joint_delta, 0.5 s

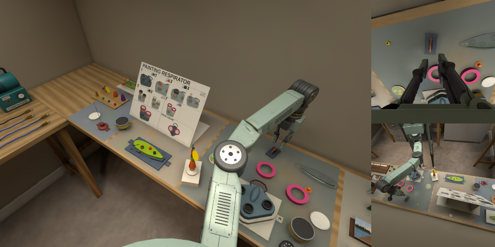R joints -16 105 83 49 82 105 -11, 870 -107 948, -2 0 -100, -40 -92 1, 23. Torso joints 584. Base. Camera 194 53 1568, 68 27 -68, 38 -93 1

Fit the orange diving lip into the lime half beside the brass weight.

R533468522443527460580500 B500500500
